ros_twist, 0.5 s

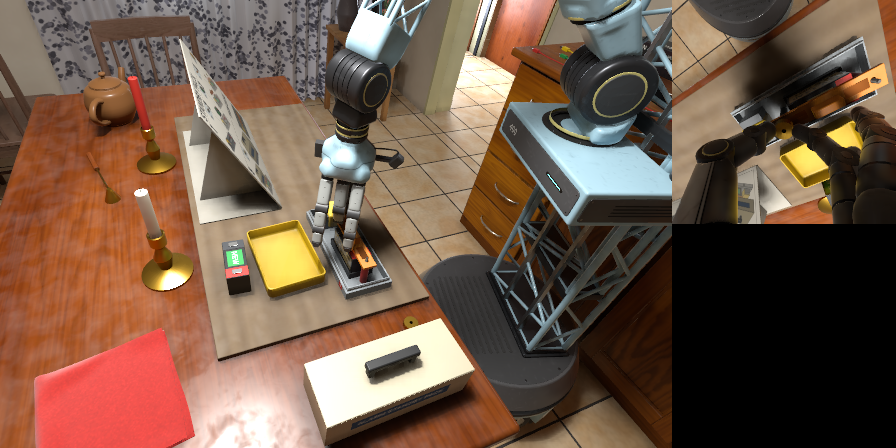R 587 114 104, 1 -1 -100, 27 96 0, 20, tips 0 -23 175, 30 95 176, 0 20 177, -30 102 173. Camera 681 741 648, -10 -72 -68, -100 7 7

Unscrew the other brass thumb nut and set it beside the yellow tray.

twist: {linear: {x: -0.001, y: -0.001, z: 0.000}, angular: {x: 0.01, y: 0.00, z: -0.48}}
gripper: {position: 0.007}
thumb: {thumb_x: 0.000, thumb_y: -0.032, thumb_z: 0.013}
index: {index_x: 0.000, index_y: 0.000, index_z: 0.000}
middle: {middle_x: 0.000, middle_y: 0.050, middle_z: 0.022}
ring: {ring_x: 0.000, ring_y: -0.003, ring_z: 0.001}
